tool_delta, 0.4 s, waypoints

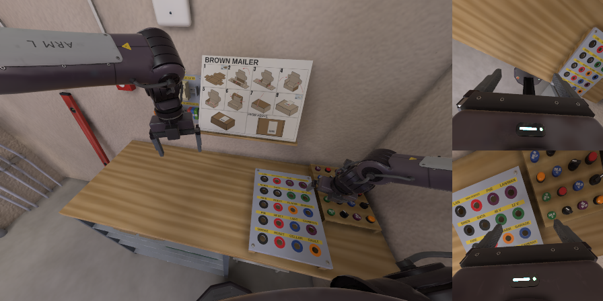R 404 562 325, 12 94 31, 90 3 -43, 110. L -148 337 356, 0 100 0, 98 0 18, 110. Base. Camera 737, 0 69 72, 100 0 0

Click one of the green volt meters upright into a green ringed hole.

R498503505500501493500 L500500500500500500500 B500500500
